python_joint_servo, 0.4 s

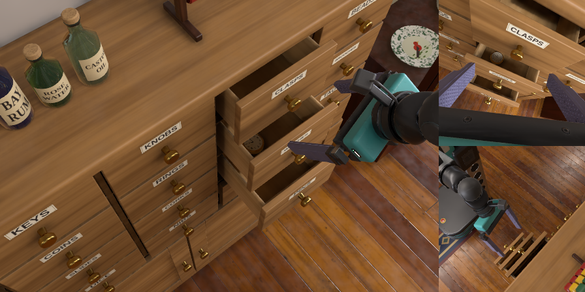R joints -91 104 70 -1 -66 164, 38 738 1116, 0 62 -79, 96 23 18, 128. Torso joints 666. Camera -341 519 1785, 28 37 -89, 79 -61 -1
arm.servo_j([-1.590, 1.813, 0.070, -0.011, -1.149, 2.864])
arm.gripper.move(0.128)
torso.move(0.666)

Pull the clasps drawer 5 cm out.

arm.servo_j([-1.589, 1.930, 0.078, -0.005, -1.413, 2.857])
